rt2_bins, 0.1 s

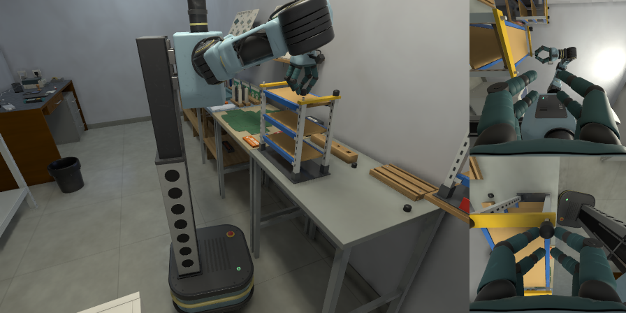R 370 -149 1148, -1 8 -100, -98 -18 0, 17, tips 18 -17 131, 19 16 130, -19 11 129, -19 -11 129. L 330 255 1220, 17 -99 -1, -3 -2 100, 31, tips 19 23 131, 19 -23 131, -19 -23 131, -19 23 130. Base. Camera -7 -956 1350, 15 87 -47, 98 -19 -3

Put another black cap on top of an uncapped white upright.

0 128 128 127 128 128 128 251 128 128 128 128 128 128 128 128 128 128 128 128 128 128 128 128 128 128 186 128 128 128 128 128 128 128 128 128 128 128 128 128 128 128
